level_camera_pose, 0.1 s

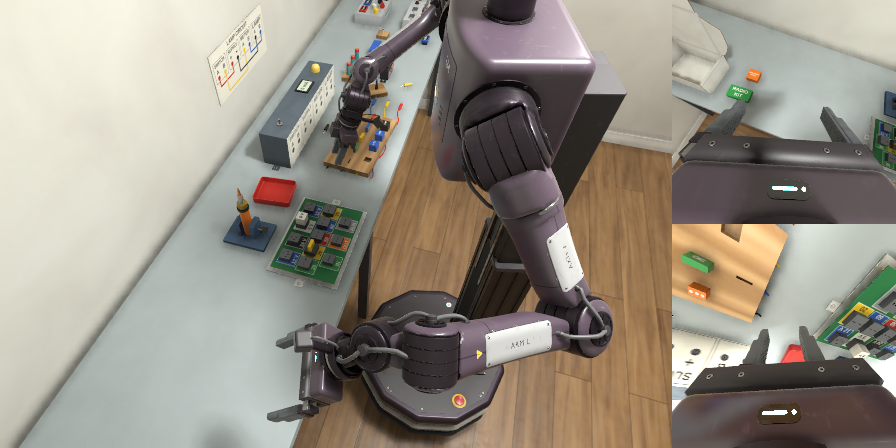R -22 948 1057, -29 96 -5, 17 0 -99, 43. L -110 728 274, -75 66 3, 3 -1 100, 110. Base. Camera 1051, -2 77 64, 100 3 0
R494737514471596495517500401043 L472682318425566503503499600110 B500500500

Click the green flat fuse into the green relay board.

R501737526470595503491500400043 L472682318425566502503499600110
